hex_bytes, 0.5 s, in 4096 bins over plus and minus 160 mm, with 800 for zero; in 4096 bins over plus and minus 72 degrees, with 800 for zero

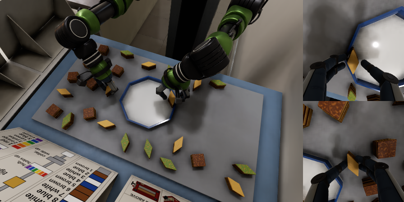R -171 545 327, 0 100 0, -75 0 66, 21, tips 0 -22 146, 12 12 147, -12 19 147. L 78 537 281, 0 100 0, -100 0 5, 35, tips 0 26 145, 12 -24 146, -12 -26 146. Base. Camera 587, 0 90 44, 100 0 0

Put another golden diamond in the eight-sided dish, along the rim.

7FB7FA729800800800F918008297FC8007FB7F48007DE7F38237DA7078017FF7EBB99800800800800800800800800800800800800
